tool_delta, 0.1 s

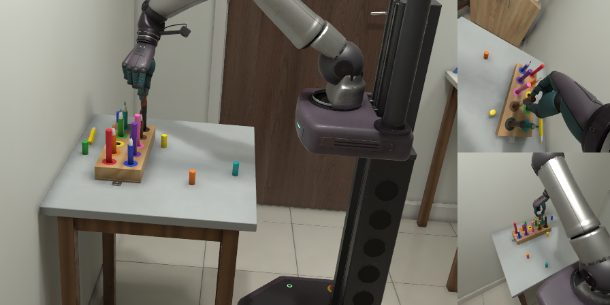R -192 616 1611, 1 100 0, -28 0 -96, 4, tips 16 34 124, 16 60 125, 7 45 63, -10 43 56, -22 41 51. Base. Camera 790, 3 44 90, 100 -8 0

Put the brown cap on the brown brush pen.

R495505507500499500496t501510497i501491497m500500500r500500500l501499500 B500500500
